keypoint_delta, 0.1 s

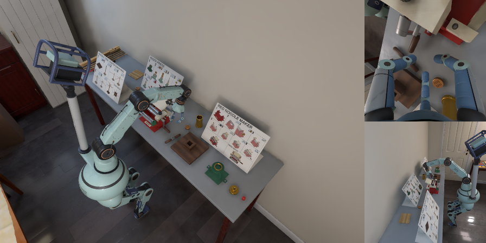R -83 1303 1137, -32 92 -25, 68 40 62, 42, tips 0 -29 146, 25 15 147, -25 15 146. Base. Camera 1396, -1 76 65, 100 2 0

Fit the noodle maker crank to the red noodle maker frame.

R498477486501501503495498497t500500500i500500500m500500500 B500500500
